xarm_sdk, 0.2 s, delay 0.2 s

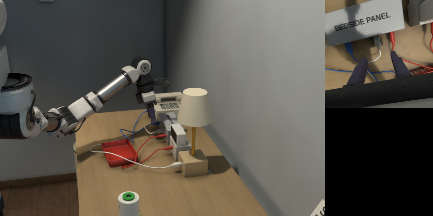R 700 420 848, 18 0 -98, 1 -100 0, 50. Base. Camera 430 -1010 1494, 20 90 -38, 98 -21 0
arm.set_servo_cartesian([699.7, 420.3, 848.5, 179.8, -10.4, 0.3])
arm.set_gripper_position(385)
base.move(0.0, 0.0, 0.0)

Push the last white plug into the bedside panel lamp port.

arm.set_servo_cartesian([636.2, 422.1, 915.6, 179.3, -10.0, 0.4])
